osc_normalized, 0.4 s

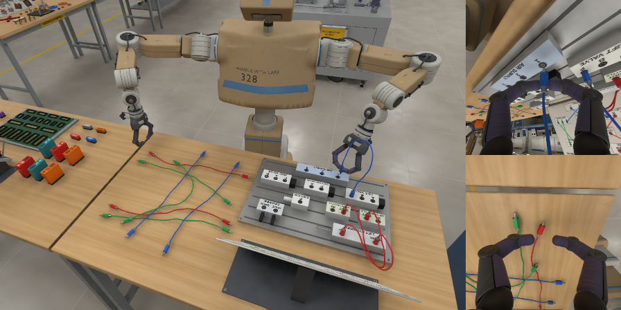R 303 -496 69, 0 1 -100, -98 18 0, 26, tips 0 -22 130, 0 21 130. L 370 321 83, 33 -32 -89, 74 68 2, 7, tips 0 13 130, 0 -11 130. Base. Camera 1177 97 871, -72 -16 -68, -19 98 -4

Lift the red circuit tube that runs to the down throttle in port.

[0.028, 0.051, -0.195, -0.018, 0.005, -0.428, 0.59, 0.000, 0.000, 0.000, 0.000, 0.000, 0.000, 0.019, -0.024, -0.079, -0.062, 0.028, 0.001, 1.00, 0.000, 0.000, 0.000, 0.000, 0.000, 0.000, 0.000, 0.000, 0.000]
